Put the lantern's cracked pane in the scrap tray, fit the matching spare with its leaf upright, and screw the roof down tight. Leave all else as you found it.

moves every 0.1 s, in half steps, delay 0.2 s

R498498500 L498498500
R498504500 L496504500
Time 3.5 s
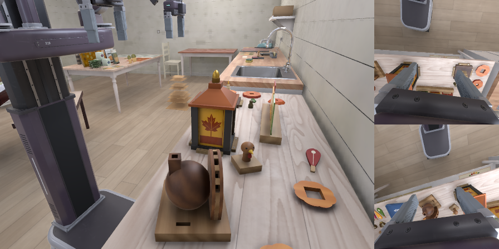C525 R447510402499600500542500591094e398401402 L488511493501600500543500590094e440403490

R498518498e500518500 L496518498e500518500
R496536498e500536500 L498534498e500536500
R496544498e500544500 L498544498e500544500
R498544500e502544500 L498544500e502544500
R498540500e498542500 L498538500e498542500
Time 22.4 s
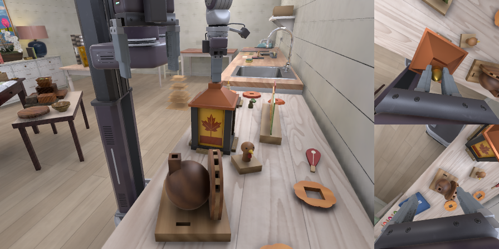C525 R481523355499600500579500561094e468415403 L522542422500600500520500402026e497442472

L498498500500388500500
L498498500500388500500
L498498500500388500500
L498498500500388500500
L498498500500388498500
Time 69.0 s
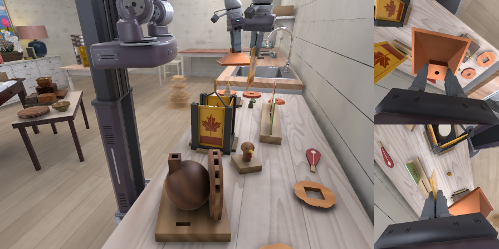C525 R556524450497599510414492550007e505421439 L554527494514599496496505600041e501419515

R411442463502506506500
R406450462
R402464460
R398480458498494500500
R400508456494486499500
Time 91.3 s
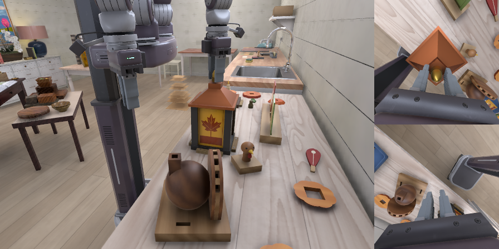C525 R464545372501600500445501584017e462421394 L522542422500600500550500413038e497443472

L498500502502392500500
L498498502500390498500
L498498502500390498500
L500498502500390500500
L500498502500390500500
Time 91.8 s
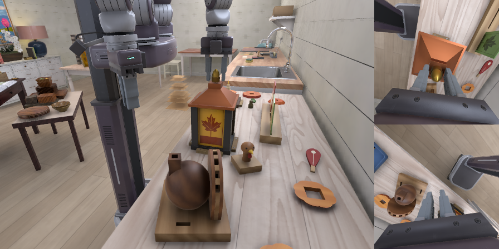C525 R464545372501600500445501584017e462421394 L522542422500600500600500499038e497443472

L500498502500390500500
L498500502500390500500
L498500502500390500500
L498498502500390498500
L500498504500390498500
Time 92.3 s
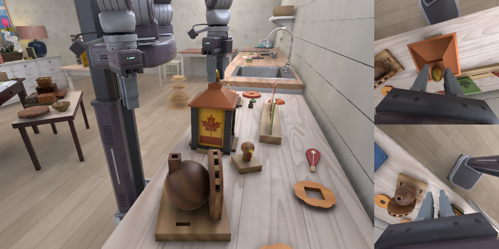C525 R464545372501600500445501584017e462421394 L522542422500600500551500586038e497443472

L500498504500390500500
L500498502500390500500
L500498502500390500500
L498500502500390498500
L498500502500390498500
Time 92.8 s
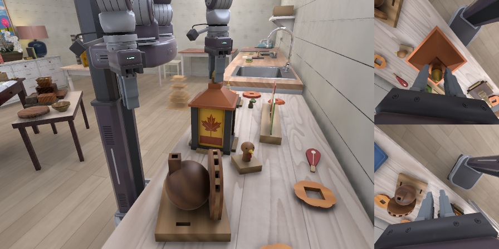C525 R464545372501600500445501584017e462421394 L522542422500600500452500588038e497443472

L498498502500390500500
L500498502500390500500
L500498502500390498500
L500498502500396498500
L498498502500436500500
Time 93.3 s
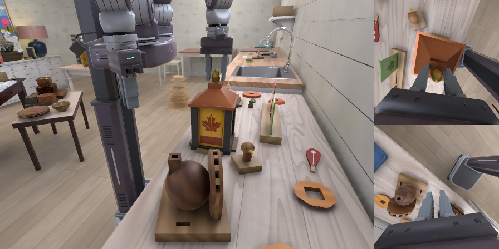C525 R464545372501600500445501584017e462421394 L522542422500600500401500514038e497443472

L498500502500478500500
hold
L500498502500500500462
hold
hold
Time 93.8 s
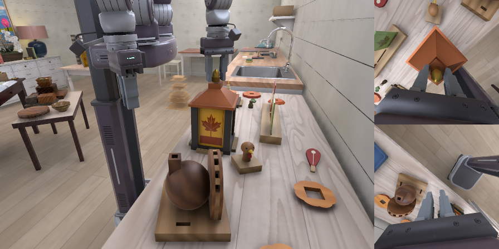C525 R464545372501600500445501584017e462421394 L522542422500600500403500475037e497443472

hold
L500498502500508500500
L500498502500546500500
L500498502500588500500
L500498502498608500500
L500498502498610502500
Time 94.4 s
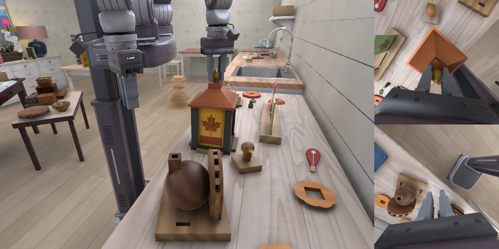C525 R464545372501600500445501584017e462421394 L522542422500600500400500498026e497443472

L500498502500610502500
L500498502500610502500
L500498502500610502500
L500498502500610502500
L500498502500610502500
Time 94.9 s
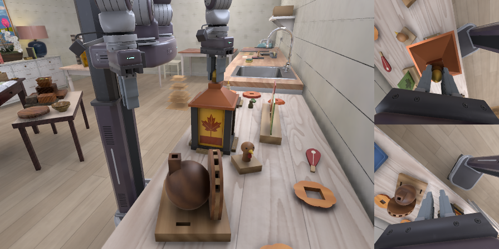C525 R464545372501600500445501584017e462421394 L522542422500600500439500579026e497443472

L500498502500610502500
L500498502500610500500
L500498502500610500500
L500498502500610500500
L500498500500610500500
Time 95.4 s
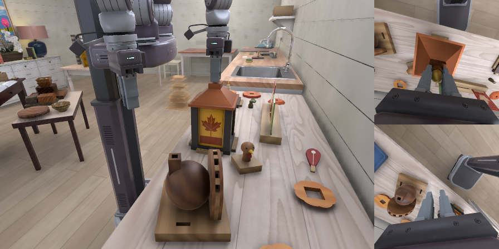C525 R464545372501600500445501584017e462421394 L522542422500600500547500588026e497443472

L500498500500610500500
L500498500500612502500
L500498500500610502500
L500498500498610502500
L500498500498612502500
